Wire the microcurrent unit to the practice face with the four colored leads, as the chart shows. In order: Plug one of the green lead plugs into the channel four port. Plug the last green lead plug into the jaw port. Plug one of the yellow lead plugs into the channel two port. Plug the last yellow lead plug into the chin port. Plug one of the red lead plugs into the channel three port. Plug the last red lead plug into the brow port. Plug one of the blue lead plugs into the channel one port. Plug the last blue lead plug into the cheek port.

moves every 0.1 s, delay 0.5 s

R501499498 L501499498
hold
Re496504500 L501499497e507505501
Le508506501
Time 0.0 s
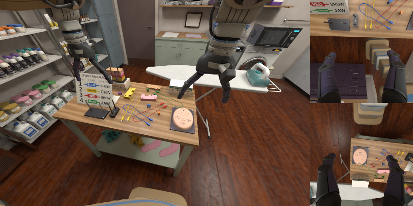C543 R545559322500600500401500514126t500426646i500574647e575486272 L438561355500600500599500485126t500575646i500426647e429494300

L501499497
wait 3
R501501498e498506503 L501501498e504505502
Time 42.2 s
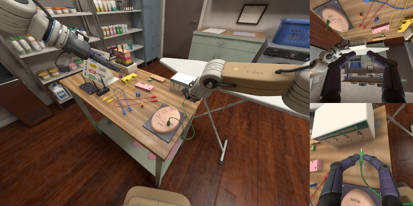C543 R554602374508575566570542443005t500489646i500510646e586529294 L466543349556570545437500577027t500521646i500478647e386510287

hold
hold
R502499498 L503499498
hold
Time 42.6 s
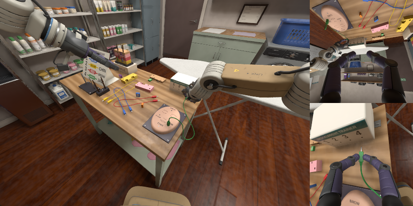C543 R554603374508575566570543443006t500488646i500510646e587530294 L465542349556569545437500577027t500521646i500478647e385510286

L502498498
R501498498
hold
hold
hold
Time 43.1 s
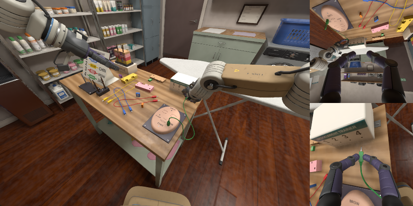C543 R554603374508575566570543443006t500488646i500510646e587530294 L466542349556569545437500577027t500521646i500478647e385510287

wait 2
R504501504501499500500
R508503510501498500500
R511503512
R510502512500499500500
R508500509
R505499505
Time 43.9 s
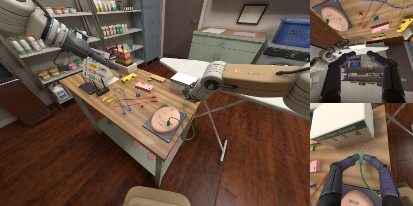C543 R554603374508575566570543443006t500488646i500510646e587530294 L466542349556569545437500577027t500521646i500478647e385510287

R504498503
R504499502
R503499501
Rt500517492i500476487
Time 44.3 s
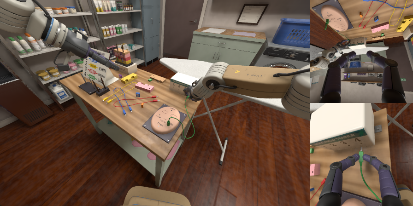C543 R558605380507574567571543445006t500488646i500510646e587532294 L466542349556569545437500577027t500521646i500478647e385510286

Rt500519490i500472484
Rt500522489i500468481
Rt500526486i500463476
R503498501t500528484i500460472
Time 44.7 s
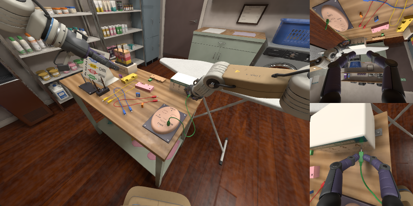C543 R559605381506574567572543445006t500488646i500510646e587532294 L466542349556569546437500577027t500521646i500478647e385510287

R504498502
hold
R503499501
hold
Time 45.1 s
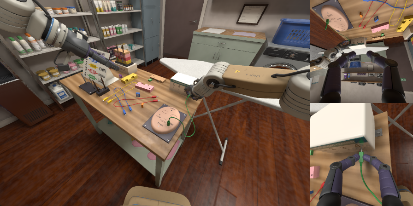C543 R559605382506574567572543445006t500488646i500510646e587533294 L466542349556569545437500577027t500521646i500478647e385510287

hold
R502499500
R503499502
R504499503
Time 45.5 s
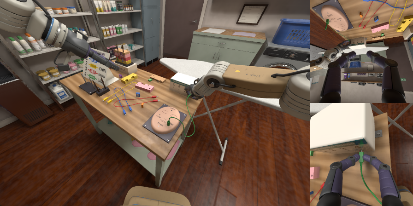C543 R560604382506574567572543445005t500489646i500510646e587533294 L466542349556569545437500577027t500521646i500478647e385510287

R505499503
R506499504
R506499504
R507499505
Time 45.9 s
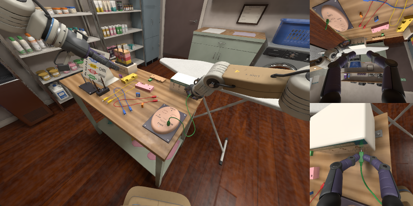C543 R560605382506574567572543445005t500489646i500510646e587533295 L466542349556569545437500577027t500521646i500478647e385510287

R507499506
hold
hold
R503499501
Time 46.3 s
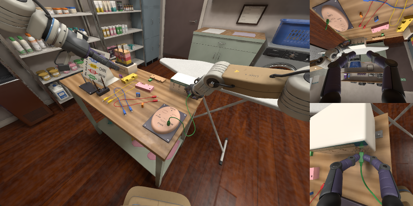C543 R560605383506575566572543445005t500489645i500510646e587533295 L466542350556569546437500577027t500521646i500478647e386510287

R502499499
R501499497
R500499496
L501498498
Rt500522488i500466479
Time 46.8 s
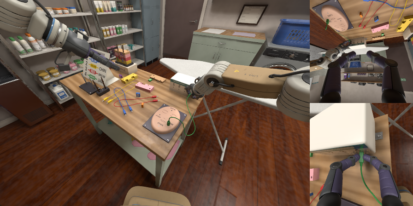C543 R561605384506575566572543445005t500489645i500511646e586534295 L466542350556569545437500577027t500521646i500478647e386510287

hold
Rt500525487i500463476
Rt500520490i500470482
Rt500507497i500489495
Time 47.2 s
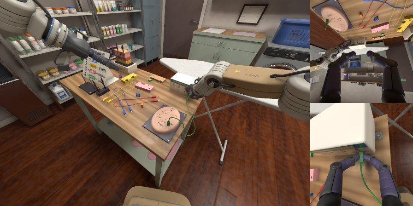C543 R561605383507574567572543445005t500489645i500510646e587533294 L466542349556570545437500577027t500521646i500478647e385510287

Rt500499500i500501500
Rt500497500i500503500
Rt500496500i500504500
Ri500503500
Ri500503500
Rt500499500i500503500
R500496498t500495500i500506500
R498487495
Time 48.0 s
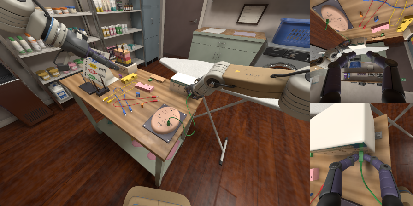C543 R561605383507574567572543445010t500486646i500512646e587533294 L466542349556569546437500577027t500521646i500478647e385510286

R497476492
R497463487500498499500i500502500
R498453480500496497500
R505452473500492494500e519464485
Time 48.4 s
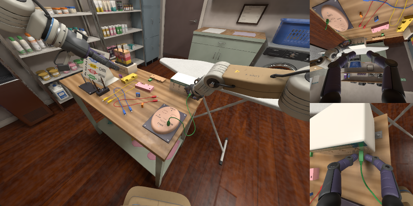C543 R560605383507574567572543445017t500483646i500516646e587533294 L466542349556569545437500577027t500521646i500478647e385510287

R512455467500487492500e527463480
R518459464500484490500e533467475
R521459462500483488500e534471472
R521460462500483488500
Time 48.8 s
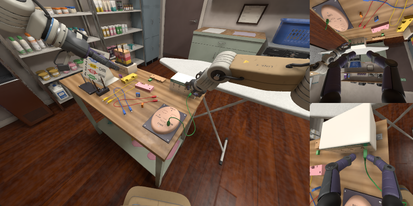C543 R559591378506574567574542447026t500478646i500521646e590523292 L466542349556569545437500577027t500521646i500478647e385510286

R521460461500482488500
R521460461501482488500
R521460461501482488500
R521461462501483488500
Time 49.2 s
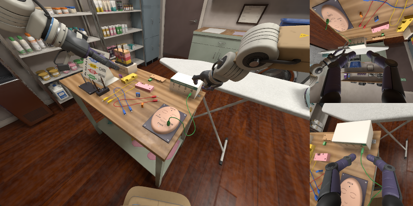C543 R564575366502572569587533462026t500478646i500521646e600511285 L466542349556569545437500577027t500521646i500478647e385510287

R520462463502483488500
R516469470501487490500
R511477478501490492500
R506487488
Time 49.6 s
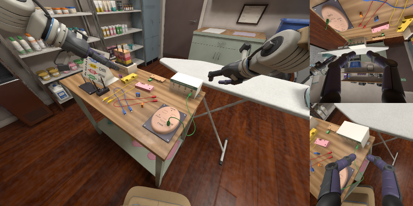C543 R573557349496571571598516489026t500478646i500521646e617501266 L466542349556569545437500577027t500521646i500478647e385510287

hold
R500498499499500500500
R500499499
B500500499
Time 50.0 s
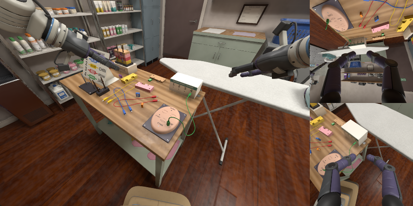C543 R579545337493569572600502508026t500478646i500521646e625498255 L466542350556569545437500577027t500521646i500478647e385510287

B499502494
B498507484
B497513472
B496518460
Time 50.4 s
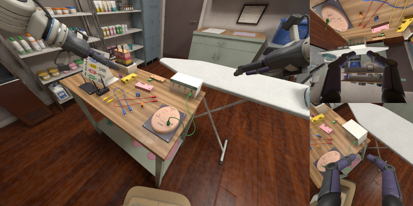C543 R580543335492570571599500511026t500478646i500521646e626498252 L466542350556570545437500577027t500521646i500478647e385510287

B495523449
B494527440
B493531432
B493533426
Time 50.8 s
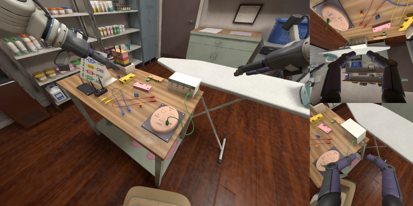C543 R580543335492570571599500511026t500478646i500521646e626498253 L466542349556570546437500577027t500521646i500478647e385510286

B493535422
B492536419
B492537419
B492536421
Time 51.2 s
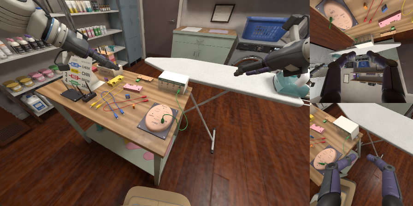C543 R580543335492570571599500511026t500478646i500521646e627498255 L466542349556570545437500577027t500521646i500478647e385510284

B493534425
B494531430
B494528437
B494524447
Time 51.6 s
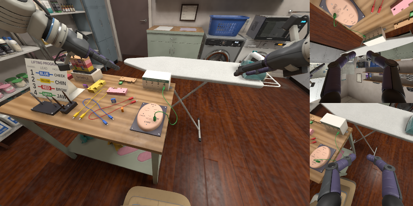C543 R580543335492570571599500511026t500478646i500521646e627498256 L466542350556570545437500577027t500521646i500478647e385510284

B495518459
B497514469
B498509481
hold
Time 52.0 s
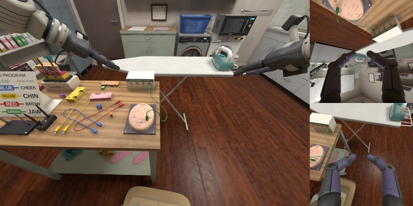C543 R580543335492570571599500511026t500478646i500521646e626498252 L466542350556570545437500577027t500521646i500478647e385510287

hold
hold
hold
hold
